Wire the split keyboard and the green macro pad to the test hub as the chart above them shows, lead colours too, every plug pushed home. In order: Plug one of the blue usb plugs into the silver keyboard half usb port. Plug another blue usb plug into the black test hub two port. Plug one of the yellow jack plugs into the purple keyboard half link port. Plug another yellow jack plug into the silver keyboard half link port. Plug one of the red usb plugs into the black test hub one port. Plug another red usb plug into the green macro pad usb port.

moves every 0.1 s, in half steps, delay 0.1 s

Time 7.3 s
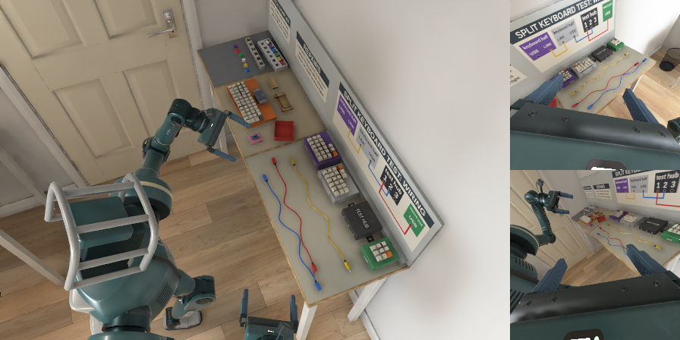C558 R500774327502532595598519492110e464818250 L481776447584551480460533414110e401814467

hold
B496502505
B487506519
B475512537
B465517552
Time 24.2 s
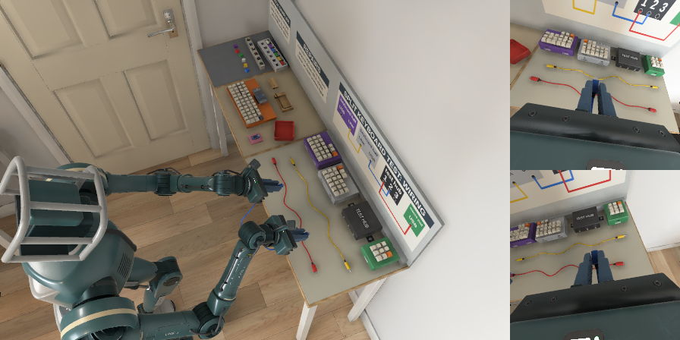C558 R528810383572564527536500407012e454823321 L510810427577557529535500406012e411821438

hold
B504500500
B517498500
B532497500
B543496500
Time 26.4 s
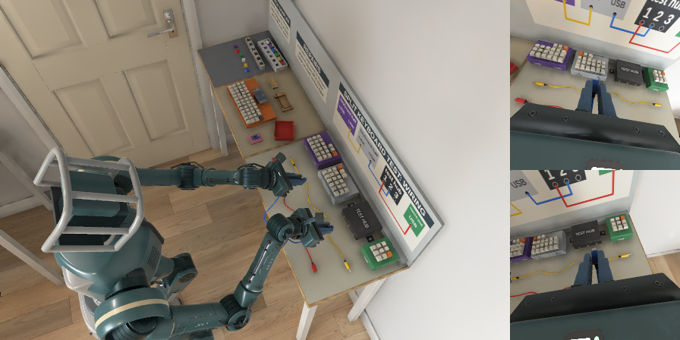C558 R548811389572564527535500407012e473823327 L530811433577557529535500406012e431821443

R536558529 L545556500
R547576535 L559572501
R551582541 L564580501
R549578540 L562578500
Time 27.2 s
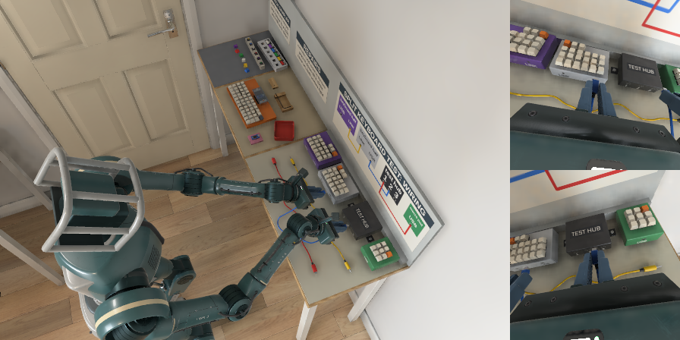C558 R564835401572564527535500406012e474819334 L550835433577557529535499406012e436818435

hold
R500498500
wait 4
R497498501
hold
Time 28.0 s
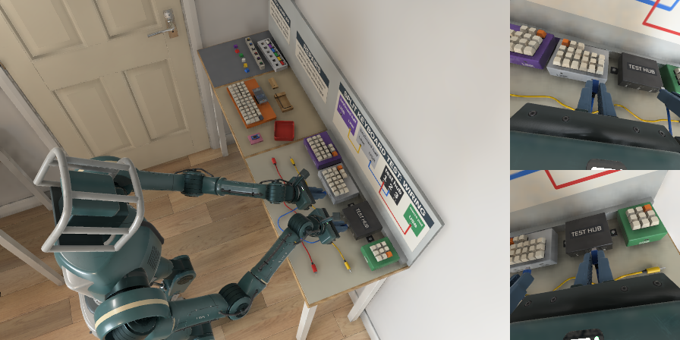C558 R564835401572564527536500407012e474819334 L550835433577557529535499406012e436819435

hold
hold
L504512501
L507526503
L509534504500498500500
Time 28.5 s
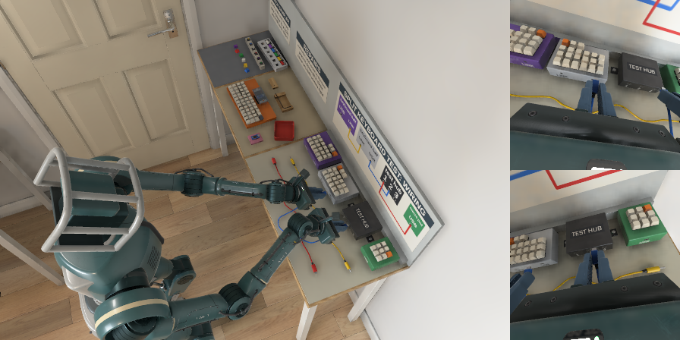C558 R563835401572564527536500407012e474819334 L550837433577557529535499406012e436819435

L509536504
L509530504
L507520503
L504510501
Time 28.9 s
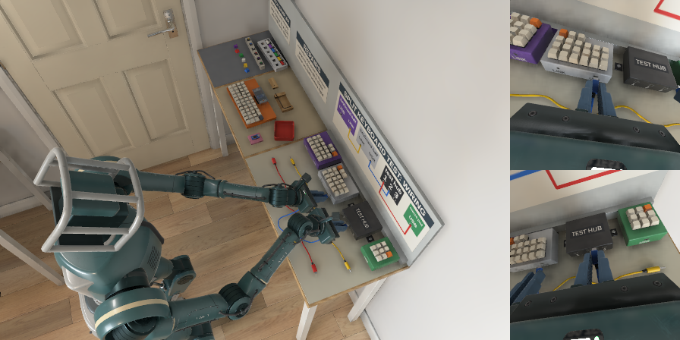C558 R563835401572564527536500407012e474819334 L552844434577557530536500407012e437818433

hold
hold
L500500500499500502500
hold
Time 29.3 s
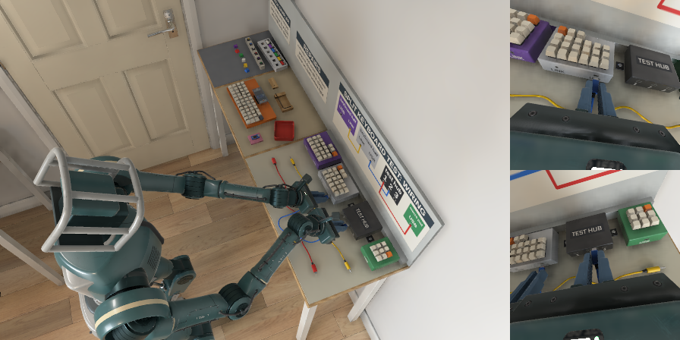C558 R563835402572564527536500407012e474819334 L552845434576557529536500407012e437818433

hold
L502500501
L506498502
L507498503
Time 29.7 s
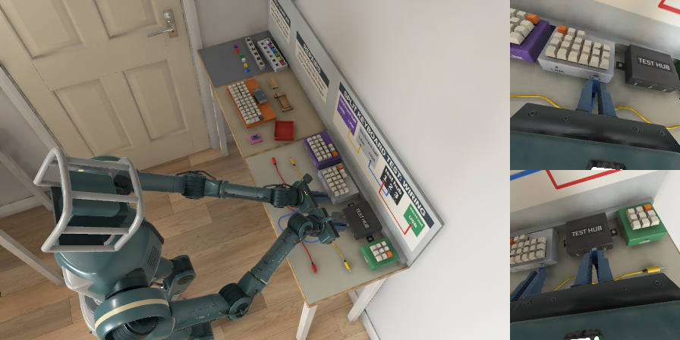C558 R563835401572564527536500407012e474819334 L553845435576558529536500407012e437817433

L509498505
L509500505
L512500507501500498500
L516500508
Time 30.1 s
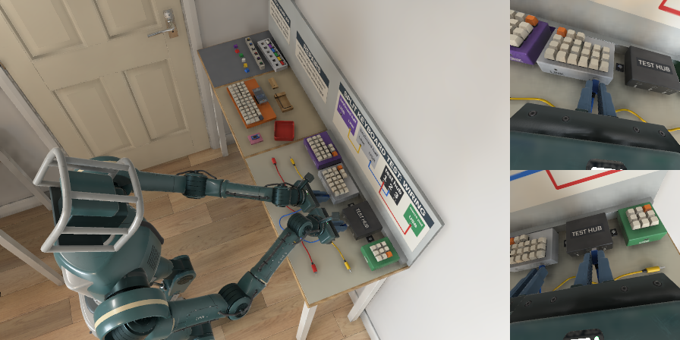C558 R563835401572564527536500407012e474819334 L554844435576558529536499407012e438816432

L516500508
L514498509
L513498511
L513498511501500496500
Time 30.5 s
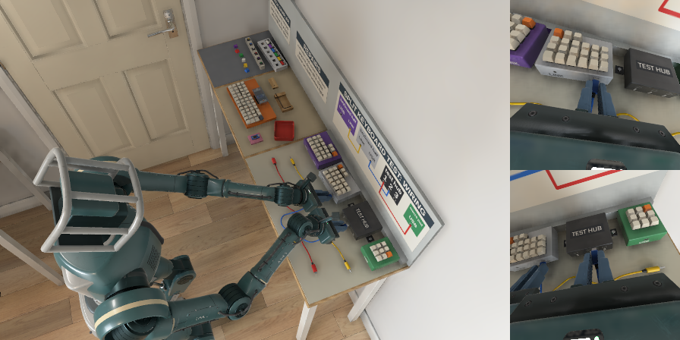C558 R563835401572564527536500407012e474819334 L556844435576558529536499407012e440814431

L517498513
L518496513
L518496513504500495500
L521496512
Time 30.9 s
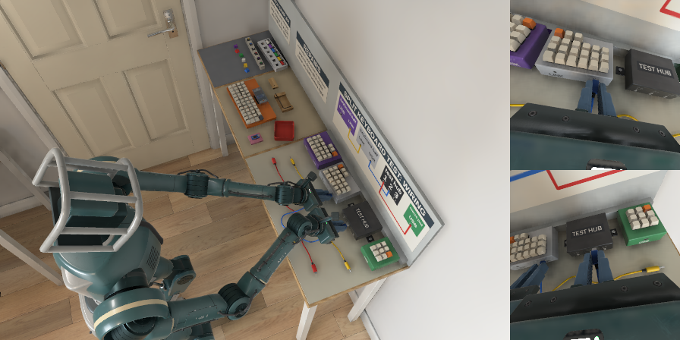C558 R563835401572564527536500407012e474819334 L556844436576558529536500407012e440813431

L524496511
hold
hold
L507496503501498496500
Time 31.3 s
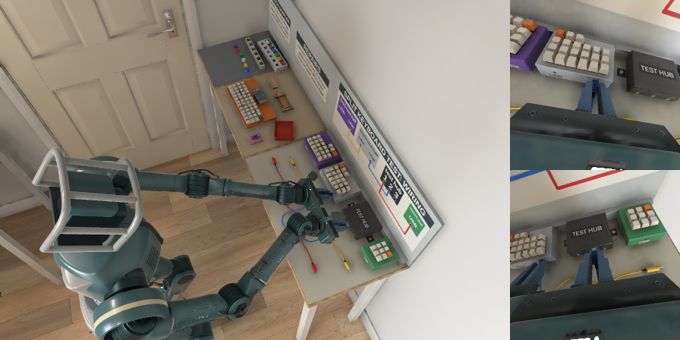C558 R563835401572564527536500407012e474819334 L557844437576558530536500407012e441812430

L498498499499496497500
L496498499
hold
hold
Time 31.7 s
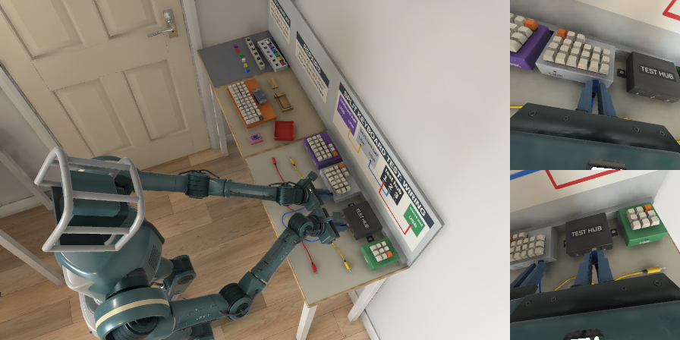C558 R564835401572564527536500407012e474819334 L557845437576557531538499407012e441813431

hold
L500500500
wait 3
R499500502 L498500499500500500514
R497500503 L498496499
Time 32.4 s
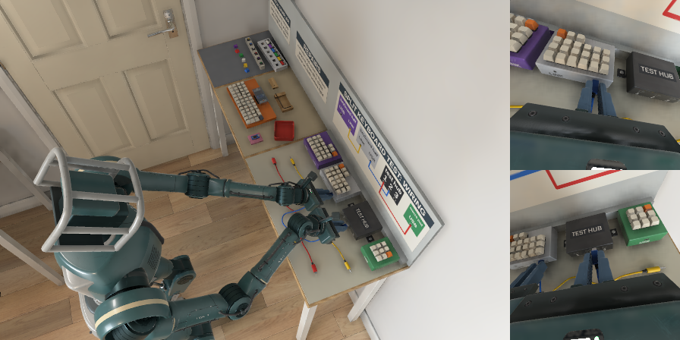C558 R563835401572564527536500407012e474819334 L557845437576557531538499407012e441813431

R495500507 L494484500
R496502509 L492468499
R496502509 L488452498
R497502507 L486438497
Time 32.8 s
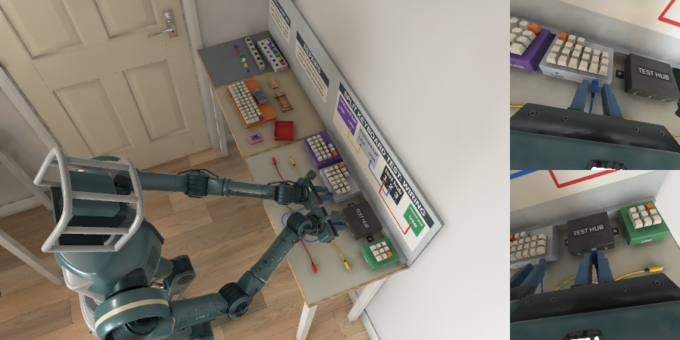C558 R563836403572564527536500407012e473819335 L556840437576557531538499407026e440814433

R497502507 L476434501
R497502507 L468438505
R498500506 L469454507
R499500504 L477470504
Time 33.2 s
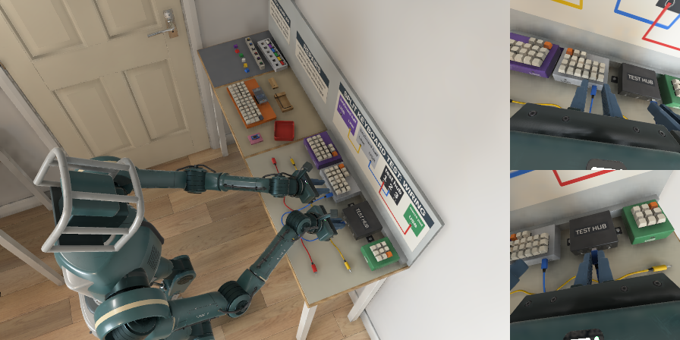C558 R562836405572564527536500407012e473819336 L550826437576557531538499407026e437815438

L489486502
hold
hold
hold
hold
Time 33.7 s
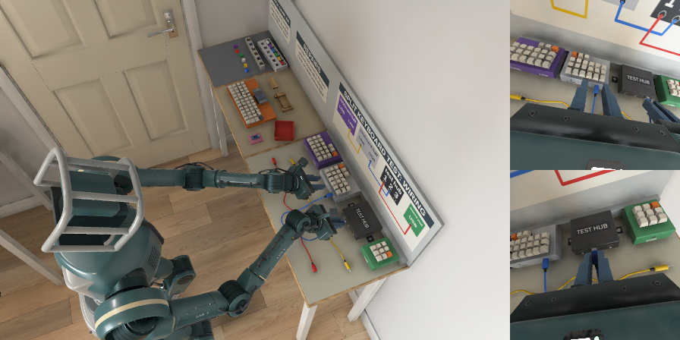C558 R562836405572564527536500407012e473819336 L548824437576557531538499407026e437815439

hold
L503498499
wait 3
R504514501
R509526504
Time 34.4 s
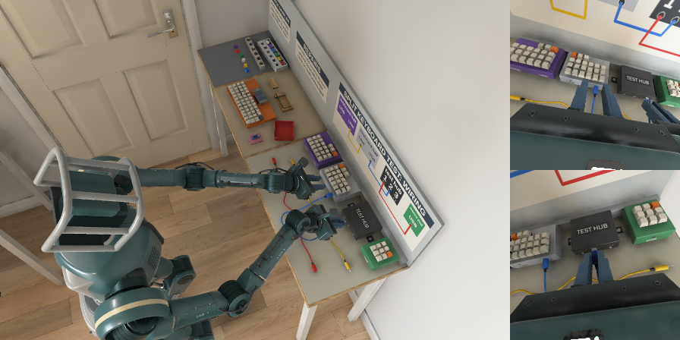C558 R562836405572564527536500407012e473819336 L548823437576557531538499407026e437815439

R510536506
R512536507
R511532504502500501500
R507522503
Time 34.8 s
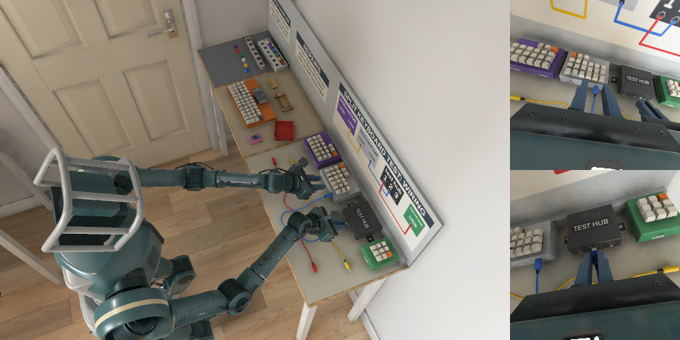C558 R564843406572564527536500407012e473818338 L548823437576557531538499407026e437815439

R504512501
hold
hold
hold
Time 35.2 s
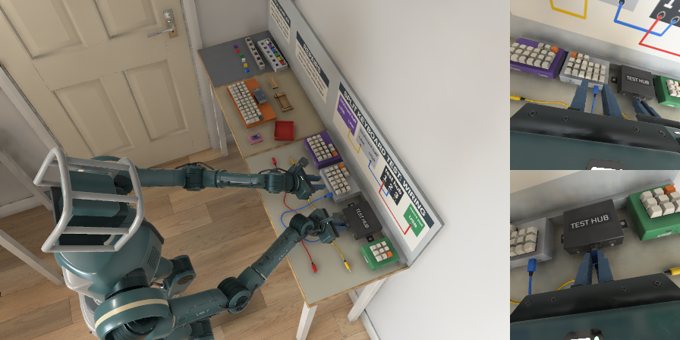C558 R565846406572564528536501407012e473817338 L548823437576557531538499407026e437815439

R504500500
R508500501499500502500
R509500504
R507498503
R509498504501500498500
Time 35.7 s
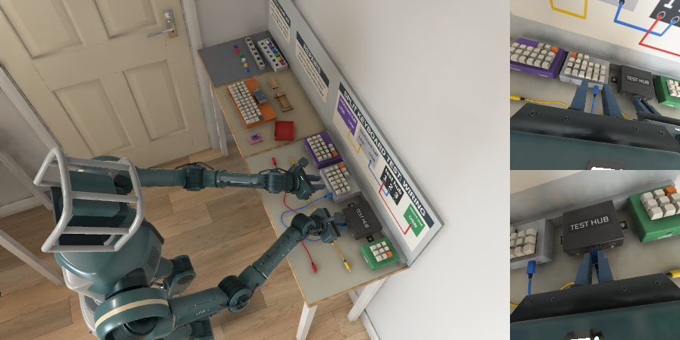C558 R566846407571565527535501406012e474815339 L548823437576557531538499407026e437815439

R513498505
R516496504501500496500
R518496505
R519496505502500494500
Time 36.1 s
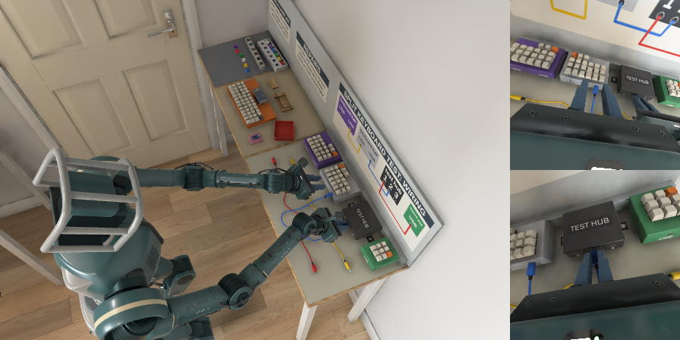C558 R567846407571565527535501406012e474814340 L548823437576557531538499407026e437815439

R518496505
R519494505
R521494506
R521494506503500493500
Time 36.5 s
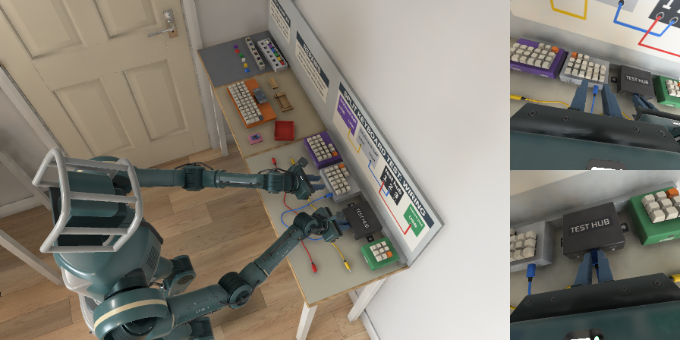C558 R568846407571565527535501406012e475813341 L548823437576557531538499407026e437815439

hold
hold
R516496504502500494500
R508496501
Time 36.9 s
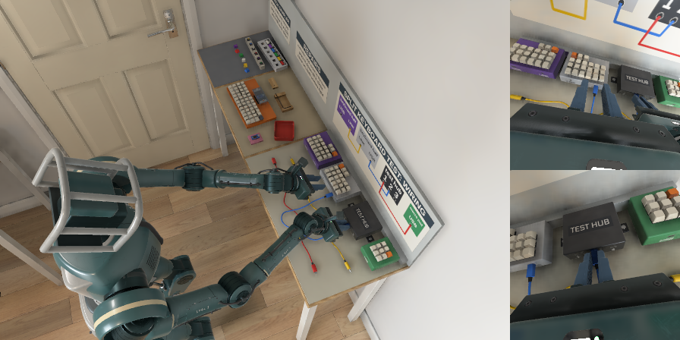C558 R568846407571565527535501407012e475813341 L548823437576557531538499407026e437815439

R503498499501500496500
R498498499501500498500
R496498499
hold
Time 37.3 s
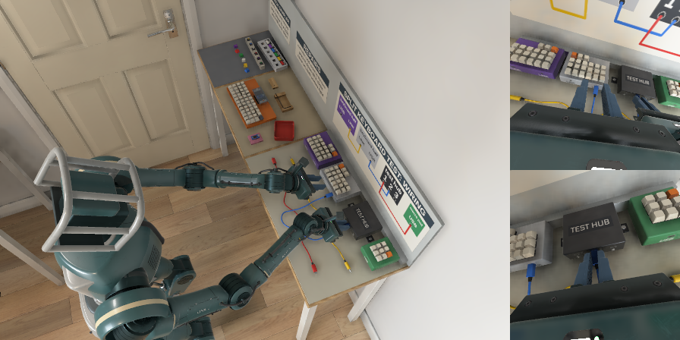C558 R568846407571565528536501407012e474814340 L548824437576557531538499407026e437815439

hold
R498498499
hold
hold
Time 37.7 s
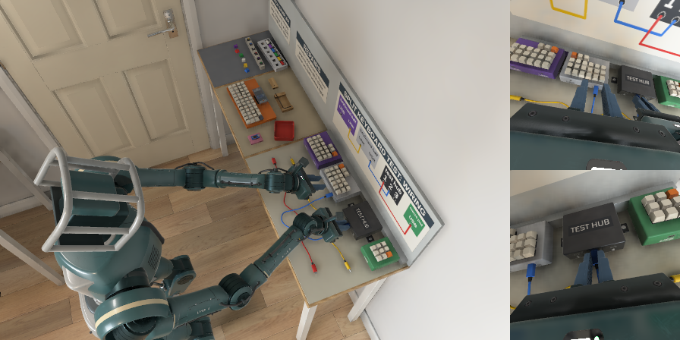C558 R568846407571564528536501407012e474814340 L548824437576557531538499407026e437815439

hold
R500500500
hold
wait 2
R500500500500500500523 L499500502502498501509
